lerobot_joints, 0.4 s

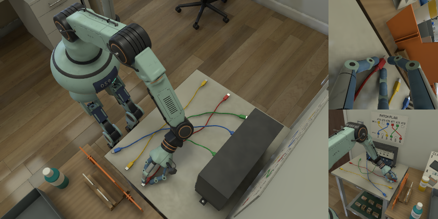R joints 1 60 81 111 -59 22, 549 -215 20, -1 -80 -60, -87 -29 40, 23, tips 0 -20 146, 17 10 146, -17 10 146. Torso joints 285. Base. Camera 825 -349 1016, -38 35 -86, 74 67 -5
{"j1.pos": 1.3, "j2.pos": 59.6, "j3.pos": 81.4, "j4.pos": 110.7, "j5.pos": -58.9, "j6.pos": 22.2, "grip.pos": 16, "thumb_x.pos": 0.0, "thumb_y.pos": -19.5, "thumb_z.pos": 145.7, "index_x.pos": 16.7, "index_y.pos": 9.6, "index_z.pos": 146.4, "middle_x.pos": -17.5, "middle_y.pos": 10.1, "middle_z.pos": 146.0, "t1.pos": 285.3, "forward.pos": 0.0, "left.pos": 0.0, "turn_left.pos": 0.0}

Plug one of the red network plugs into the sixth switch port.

{"j1.pos": 1.4, "j2.pos": 59.7, "j3.pos": 81.6, "j4.pos": 110.5, "j5.pos": -58.8, "j6.pos": 22.5, "grip.pos": 0, "thumb_x.pos": 0.0, "thumb_y.pos": -10.1, "thumb_z.pos": 142.4, "index_x.pos": 3.3, "index_y.pos": 1.6, "index_z.pos": 139.7, "middle_x.pos": -3.9, "middle_y.pos": 2.5, "middle_z.pos": 139.6, "t1.pos": 285.2, "forward.pos": 0.2, "left.pos": 0.0, "turn_left.pos": 0.0}
